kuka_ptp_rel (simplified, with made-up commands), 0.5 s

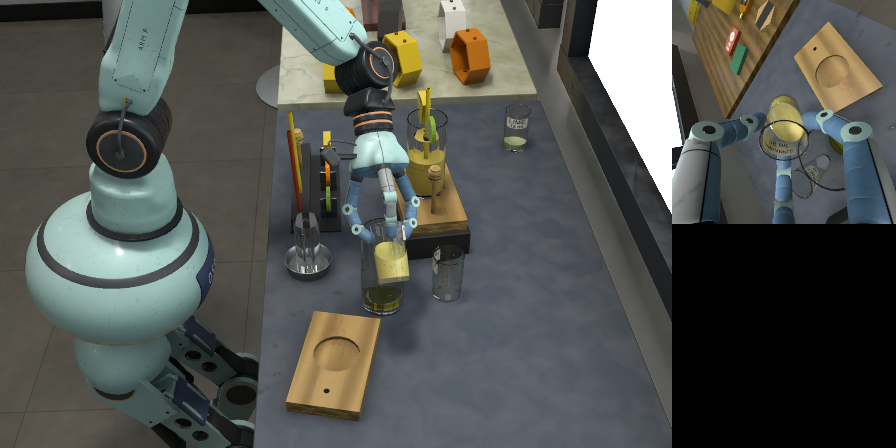R joints 5 8 124 -63 51 -56, 381 -208 191, 8 -71 -70, -10 70 -71, 45, tips 0 -30 146, 26 15 146, -27 15 146. Torso joints 272. Base. Camera 306 -1176 997, 0 78 -63, 100 -3 -4

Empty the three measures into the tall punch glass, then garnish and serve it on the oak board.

PTP_REL {A1 -5.94, A2 3.97, A3 3.12, A4 -11.32, A5 9.11, A6 15.46}
GRIP(29.2)
